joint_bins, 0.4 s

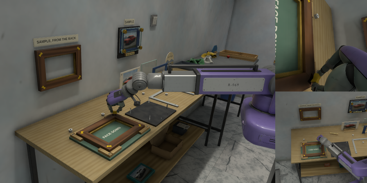R joints -20 86 118 -24 -48 -8, 742 174 58, 18 -44 -88, 89 45 -4, 1, tips 15 31 122, 16 62 122, 7 33 72, -8 29 66, -17 31 59. Torso joints 587. Base. Camera 309 1113 578, 30 -88 -37, -94 -35 6

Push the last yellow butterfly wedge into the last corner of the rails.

129 127 128 131 131 123 0 128 128 128 128 128 128 128 128 128 128 128 128 128 128 128 128 128 128 128
